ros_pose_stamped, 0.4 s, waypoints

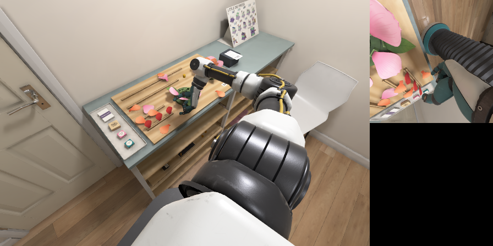R 380 -470 122, 67 57 -47, -67 20 -72, 40, tips 15 9 124, 15 84 125, 6 44 74, -10 40 66, -21 39 60. Base. Head -53 53. Camera 27 -53 691, 37 -49 -79, -80 -60 0
pose: {position: {x: 0.3803, y: -0.4703, z: 0.1221}, orientation: {x: -0.629, y: 0.581, z: -0.062, w: 0.513}}
gripper: {position: 0.0396}
thumb: {thumb_x: 0.0151, thumb_y: 0.0093, thumb_z: 0.1242}
index: {index_x: 0.0152, index_y: 0.0841, index_z: 0.1252}
middle: {middle_x: 0.0063, middle_y: 0.0436, middle_z: 0.0744}
ring: {ring_x: -0.0097, ring_y: 0.0405, ring_z: 0.0663}
little: {little_x: -0.0213, little_y: 0.0391, little_z: 0.0597}
base: {forward: 0.0000, left: 0.0000, turn_left: 0.000}
head: {pan: -0.926, tilt: 0.919}

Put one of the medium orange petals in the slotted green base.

pose: {position: {x: 0.3880, y: -0.4791, z: 0.1151}, orientation: {x: -0.627, y: 0.583, z: -0.058, w: 0.514}}
gripper: {position: 0.0393}
index: {index_x: 0.0152, index_y: 0.0843, index_z: 0.1252}
middle: {middle_x: 0.0063, middle_y: 0.0436, middle_z: 0.0746}
ring: {ring_x: -0.0097, ring_y: 0.0406, ring_z: 0.0663}
little: {little_x: -0.0211, little_y: 0.0391, little_z: 0.0598}
base: {forward: 0.0021, left: -0.0029, turn_left: -0.003}
